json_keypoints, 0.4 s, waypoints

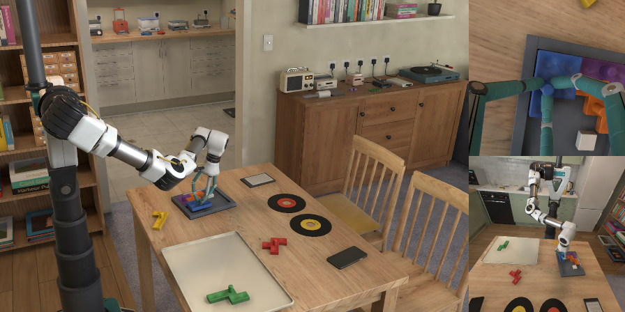R 541 59 808, -25 12 -96, 25 97 6, 11, tips 0 -11 199, 10 6 199, -11 6 199. Base. Camera -83 -1588 1802, 39 82 -41, 90 -43 0
{"arm": {"points": [571.0, 44.9, 923.6, 537.7, 44.4, 807.3, 545.2, 74.1, 809.1], "thumb": [0.0, -11.1, 198.8], "index": [9.9, 6.0, 199.1], "middle": [-10.8, 6.5, 199.2]}, "base": [0.0, 0.0, 0.000]}

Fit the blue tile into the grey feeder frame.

{"arm": {"points": [569.2, 45.7, 913.6, 537.2, 50.4, 797.6, 542.1, 69.8, 798.8], "thumb": [0.0, 1.7, 194.1], "index": [-7.1, -3.5, 191.3], "middle": [6.1, -4.3, 192.3]}, "base": [0.0, 0.2, 0.000]}
